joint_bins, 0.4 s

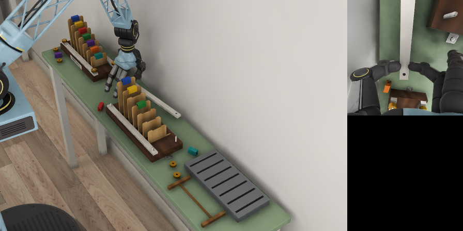R joints -1 48 20 107 -31 31 -150, 672 183 37, 0 0 -100, -98 -21 0, 15, tips 0 -21 157, 30 107 171, 0 17 159, -30 108 170. Torso joints 570. Base. Camera -60 -1420 1284, 40 66 -63, 86 -51 0

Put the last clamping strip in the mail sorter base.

139 101 142 130 144 153 115 1 128 129 128 128 131 126 128 128 128 128 122 131 127 128 128 128
